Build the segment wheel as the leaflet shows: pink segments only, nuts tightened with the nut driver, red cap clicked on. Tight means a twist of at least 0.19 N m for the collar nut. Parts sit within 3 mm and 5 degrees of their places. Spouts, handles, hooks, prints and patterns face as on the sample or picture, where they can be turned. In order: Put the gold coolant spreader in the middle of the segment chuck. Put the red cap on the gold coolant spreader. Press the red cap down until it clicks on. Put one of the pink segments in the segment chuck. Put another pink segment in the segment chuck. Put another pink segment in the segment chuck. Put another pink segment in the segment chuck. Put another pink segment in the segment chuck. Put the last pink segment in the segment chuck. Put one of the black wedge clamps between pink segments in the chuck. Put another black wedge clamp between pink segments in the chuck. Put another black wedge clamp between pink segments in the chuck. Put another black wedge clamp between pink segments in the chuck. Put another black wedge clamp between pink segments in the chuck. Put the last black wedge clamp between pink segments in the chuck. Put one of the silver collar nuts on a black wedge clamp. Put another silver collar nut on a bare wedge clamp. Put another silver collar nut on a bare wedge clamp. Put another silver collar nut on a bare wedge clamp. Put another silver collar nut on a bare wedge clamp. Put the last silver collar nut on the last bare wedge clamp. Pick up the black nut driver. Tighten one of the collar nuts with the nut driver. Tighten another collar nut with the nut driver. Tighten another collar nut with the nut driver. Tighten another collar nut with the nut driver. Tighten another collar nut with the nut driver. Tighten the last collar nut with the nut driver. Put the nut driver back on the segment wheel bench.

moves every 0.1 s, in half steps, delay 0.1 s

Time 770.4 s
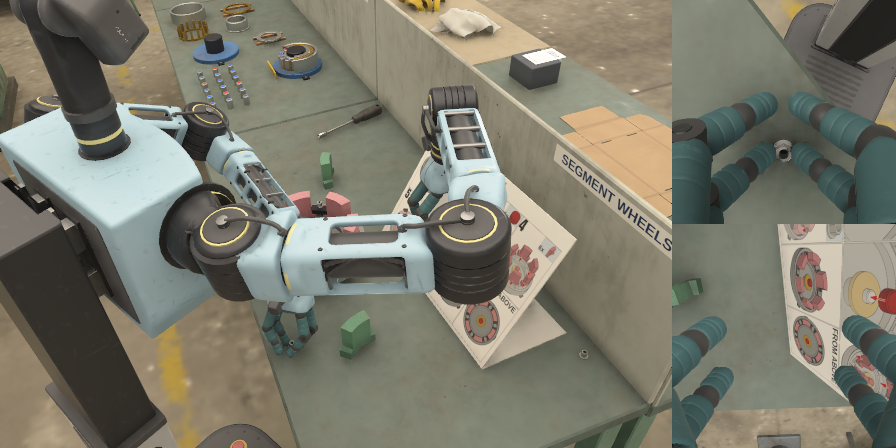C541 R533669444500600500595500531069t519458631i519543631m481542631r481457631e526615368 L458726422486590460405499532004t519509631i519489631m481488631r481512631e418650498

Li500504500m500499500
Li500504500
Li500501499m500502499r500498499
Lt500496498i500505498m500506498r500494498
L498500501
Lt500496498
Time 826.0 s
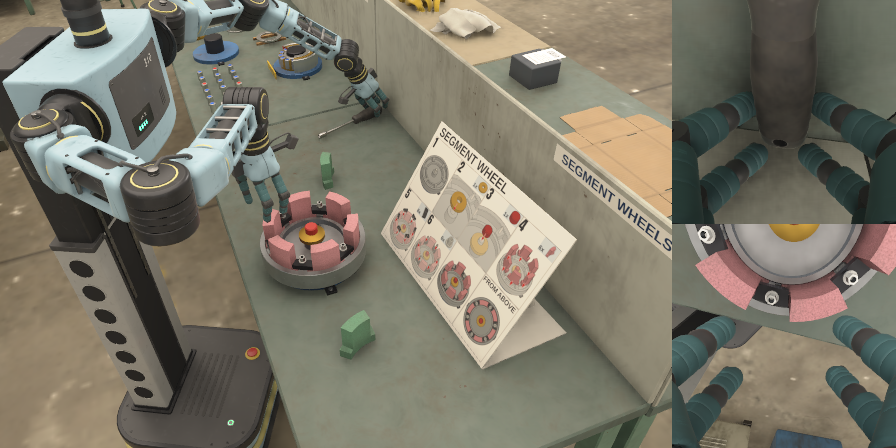C541 R449681476500600500559500419058t519463631i519537631m481536631r481464631e429620402 L512725644537589525444500583029t519523631i519478631m481482629r481517629e430632617

L496490498
L496476498r500498500
L496460494
L498442492
L500426486498498502500
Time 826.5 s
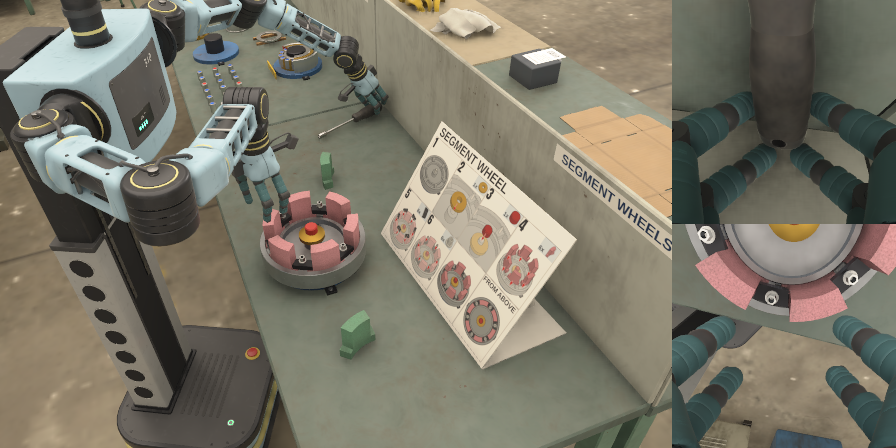C541 R449681476500600500559500419058t519463631i519537631m481536631r481464631e429620402 L512722644537589525444500583028t519522631i519478631m481487628r481512629e429631618

L506412478494500510500
L512402468488500516500
L518396456484500522500
L517396446482500524500
L513400438482500526500e536470480
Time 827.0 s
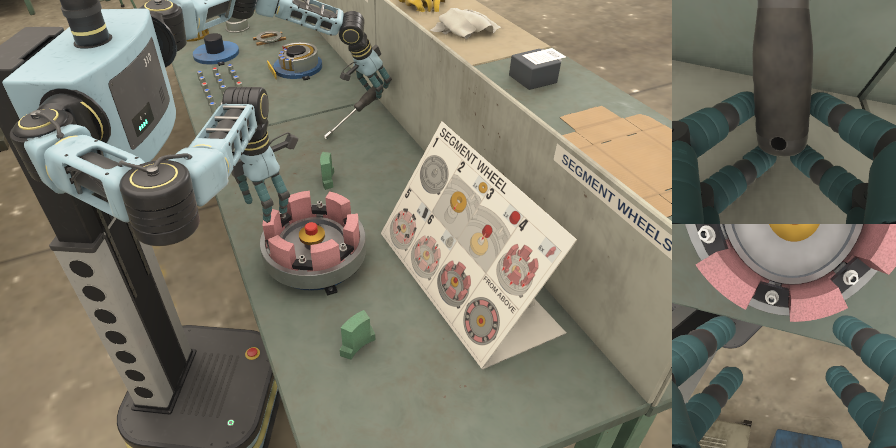C541 R449681476500600500559500419058t519463631i519537631m481536631r481464631e429620402 L514705639530593520444500583028t519522631i519478631m481487628r481512629e426626620

L503406434482500526500
L493414430482500526500
L477424430482500526500
L459436432482500526500
L441448435484500524500
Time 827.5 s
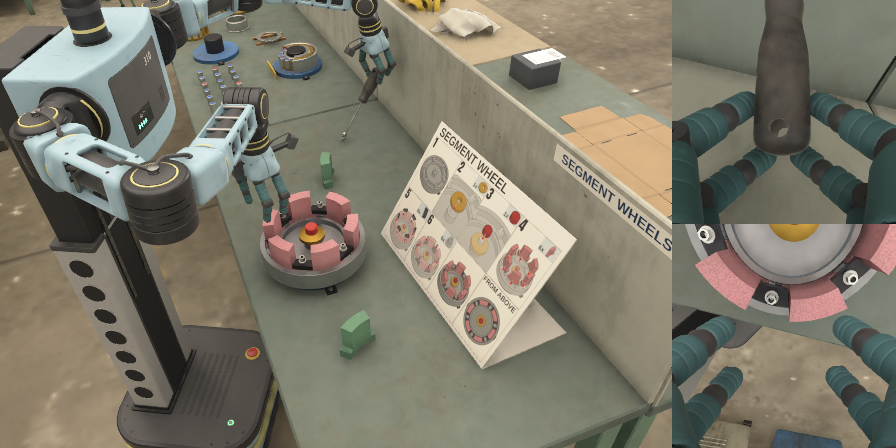C541 R449681476500600500559500419058t519463631i519537631m481536631r481464631e429619402 L514688627513599509444500583027t519521631i519477631m481487628r481512629e430620618

L425460437484500524500
L417470437486500520500
L413480439
L415488443
L423492447
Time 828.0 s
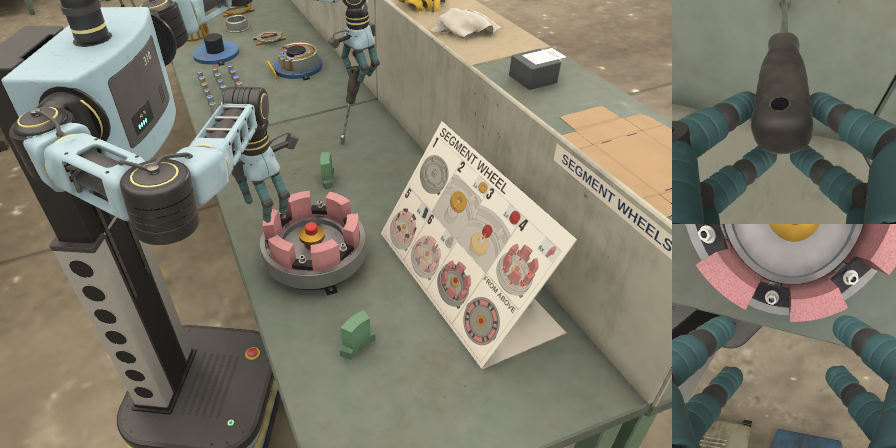C541 R449681476500600500559500419058t519463631i519537631m481536631r481464631e429619402 L500682615501600501444500583027t519521631i519477631m481487628r481512629e424619622

L434494455
L446496463
L460498472
L474498482
L486500490
